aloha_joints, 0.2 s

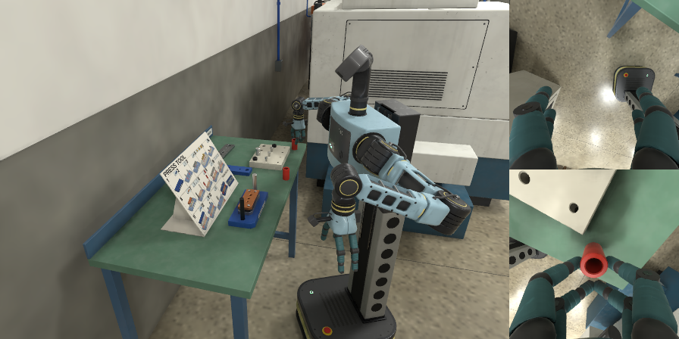R joints 97 143 -105 103 -98 81 -132, 87 -633 917, 0 -1 -100, 7 -100 1, 27, tips 18 -22 131, 19 22 131, -19 6 126, -19 -6 126. L joints 121 109 -99 119 -89 113 -79, 298 480 1081, 0 0 -100, 0 -100 0, 112, tips 19 66 131, 19 -66 131, -19 -66 131, -19 66 131. Torso joints 731. Base. Camera 635 1180 1738, -14 -87 -47, -98 17 -3
[2.116, 1.905, -1.726, 2.073, -1.549, 1.973, -1.385, 1.00, 0.019, 0.066, 0.131, 0.019, -0.066, 0.131, -0.019, -0.066, 0.131, -0.019, 0.066, 0.131, 1.694, 2.498, -1.825, 1.804, -1.716, 1.417, -2.313, 0.24, 0.018, -0.022, 0.131, 0.019, 0.022, 0.131, -0.019, 0.006, 0.126, -0.019, -0.006, 0.126, 0.731, 0.000, 0.000, 0.000]

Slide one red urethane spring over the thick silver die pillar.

[2.115, 1.905, -1.726, 2.073, -1.550, 1.972, -1.386, 1.00, 0.019, 0.066, 0.131, 0.019, -0.066, 0.131, -0.019, -0.066, 0.131, -0.019, 0.066, 0.131, 1.658, 2.506, -1.735, 1.826, -1.673, 1.477, -2.311, 0.11, 0.018, -0.006, 0.125, 0.019, -0.004, 0.120, -0.019, -0.003, 0.121, -0.019, 0.003, 0.121, 0.731, 0.000, 0.000, 0.000]
